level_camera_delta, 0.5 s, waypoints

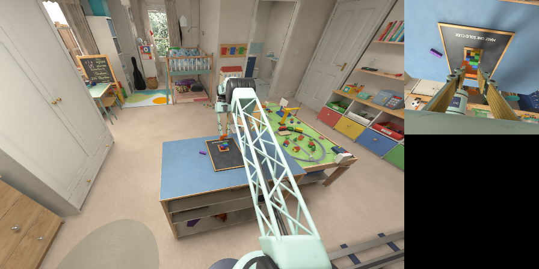R 182 668 881, 6 82 -57, 99 4 16, 37. Camera 816, 0 62 79, 100 0 0

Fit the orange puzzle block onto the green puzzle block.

R500515504496496495490
